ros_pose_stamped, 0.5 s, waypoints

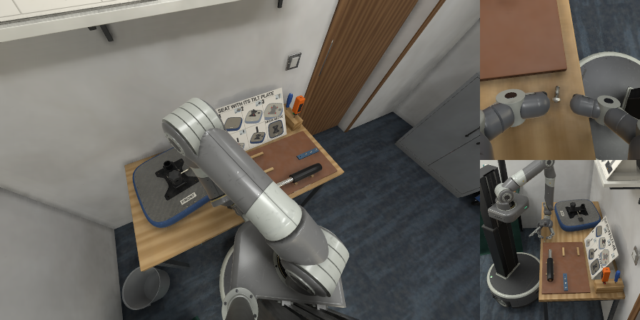R 312 112 26, 15 -55 -82, -94 -34 5, 19, tips 0 -22 157, 30 124 158, 0 20 160, -30 125 157. Base. Head 5 57. Camera 9 163 932, 54 5 -84, 9 -100 0
pose: {position: {x: 0.3124, y: 0.1121, z: 0.0257}, orientation: {x: 0.785, y: -0.541, z: 0.230, w: 0.193}}
gripper: {position: 0.0195}
thumb: {thumb_x: 0.0000, thumb_y: -0.0225, thumb_z: 0.1575}
index: {index_x: 0.0303, index_y: 0.1235, index_z: 0.1581}
middle: {middle_x: 0.0000, middle_y: 0.0203, middle_z: 0.1600}
ring: {ring_x: -0.0303, ring_y: 0.1246, ring_z: 0.1571}
base: {forward: 0.0000, left: 0.0000, turn_left: 0.000}
head: {pan: 0.088, tilt: 1.003}

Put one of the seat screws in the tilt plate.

pose: {position: {x: 0.3125, y: 0.1136, z: 0.0081}, orientation: {x: 0.784, y: -0.541, z: 0.233, w: 0.196}}
gripper: {position: 0.0192}
thumb: {thumb_x: 0.0000, thumb_y: -0.0226, thumb_z: 0.1574}
index: {index_x: 0.0303, index_y: 0.1251, index_z: 0.1573}
middle: {middle_x: 0.0000, middle_y: 0.0204, middle_z: 0.1599}
ring: {ring_x: -0.0303, ring_y: 0.1248, ring_z: 0.1571}
